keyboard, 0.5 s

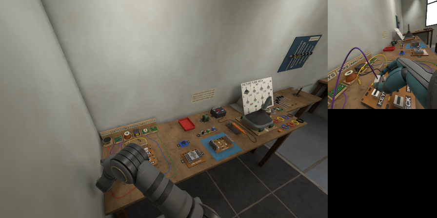R -231 689 470, -35 53 77, 90 -6 44, 9, tips 13 24 104, 15 54 106, 5 38 53. Base. Camera 1543, 0 59 81, 100 0 0

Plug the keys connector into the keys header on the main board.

> f21 w6 e1 j1 x9
